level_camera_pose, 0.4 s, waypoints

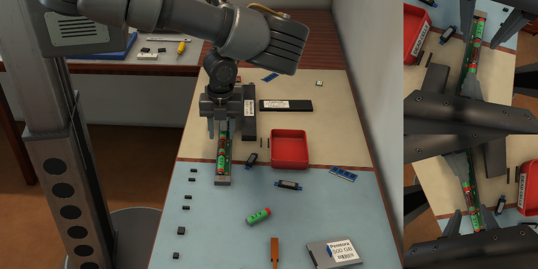R 24 710 924, 1 100 0, 100 -1 -8, 44. L 32 742 999, -4 83 -55, -100 1 9, 0. Base. Camera 779, -3 61 79, 100 4 0
R506678481501600500600499492044 L508685500496583445400501509000 B500500500

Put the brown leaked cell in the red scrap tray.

R506687481500600501600500492032 L508687500496584446400500509001
